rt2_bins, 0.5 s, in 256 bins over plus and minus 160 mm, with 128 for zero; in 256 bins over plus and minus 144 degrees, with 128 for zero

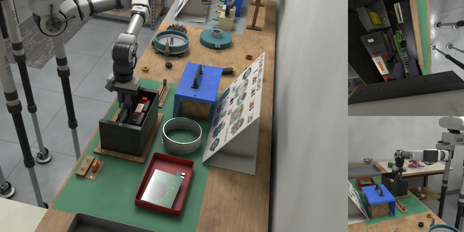R 601 -59 114, 0 0 -100, -97 -22 0, 14. Base. Camera 1191 -964 967, -30 71 -64, 90 44 7

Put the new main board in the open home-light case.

0 128 128 113 128 128 128 255 128 128 128
